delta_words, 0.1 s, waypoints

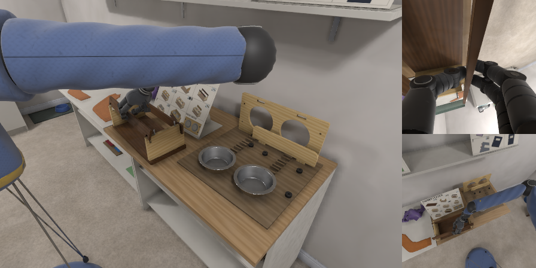R -337 517 936, -57 77 27, -71 -30 -64, 4, tips 0 -14 176, 15 12 178, -15 12 178. Base. Camera 685, 0 56 83, 100 0 0

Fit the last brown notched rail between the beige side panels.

R right 0 tipaway 0 close 4t500523489i500483492m500479490 B500501500
